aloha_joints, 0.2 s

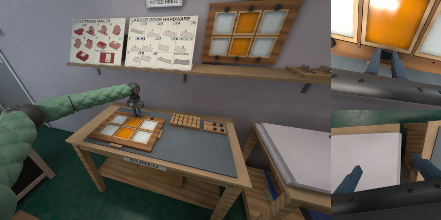R joints -59 85 81 126 101 -109 33, 485 -560 286, 0 0 -100, 0 100 0, 110. L joints 82 45 -87 87 85 -87 32, 876 294 46, 0 0 -100, 17 99 0, 23. Torso joints 447. Base. Head 6 32. Camera 148 7 568, 84 9 -54, 10 -99 0
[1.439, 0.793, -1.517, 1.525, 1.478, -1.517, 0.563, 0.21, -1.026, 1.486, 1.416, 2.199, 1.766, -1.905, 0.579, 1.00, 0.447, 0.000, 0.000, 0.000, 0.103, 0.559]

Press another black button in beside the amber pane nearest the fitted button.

[1.432, 0.792, -1.518, 1.522, 1.474, -1.513, 0.561, 0.00, -1.026, 1.486, 1.416, 2.199, 1.766, -1.905, 0.580, 1.00, 0.447, 0.000, 0.000, 0.000, 0.103, 0.559]
